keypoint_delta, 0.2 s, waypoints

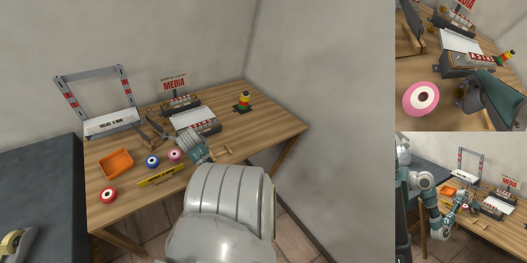R -24 631 471, -2 100 -1, 22 1 98, 11, tips 15 31 124, 15 71 125, 6 43 74, -10 40 66, -21 39 59. Base. Head -72 47. Camera 1446, 0 73 69, 100 0 0

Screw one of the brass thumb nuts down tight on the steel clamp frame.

R500500500502500511498500489t501508498i501490498m500500497r500500497l501500497 B500500500 E500500
